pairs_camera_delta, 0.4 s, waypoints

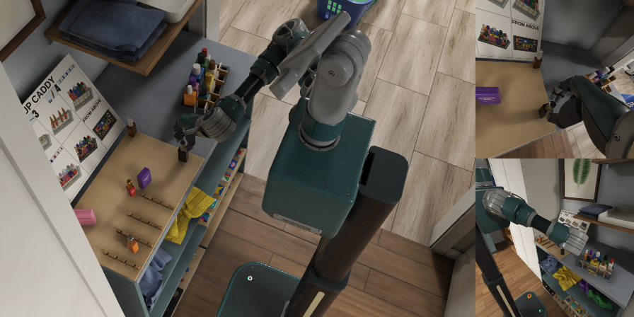R -163 -46 1475, -24 60 76, -49 -75 44, 27, tips 14 26 124, 24 67 126, 6 68 125, -10 40 66, -21 39 59. Base. Camera 1321, 6 -54 -84

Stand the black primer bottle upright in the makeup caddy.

position x=+0 y=+1 z=+1 grip=-10 thumb thumb_x=+1 thumb_y=+5 thumb_z=+0 index index_x=+0 index_y=-5 index_z=+0 middle middle_x=+0 middle_y=-5 middle_z=+0 ring ring_x=+0 ring_y=-1 ring_z=+0 little little_x=+0 little_y=+0 little_z=+0 | base forward=+0 left=+0 turn_left=+0.0
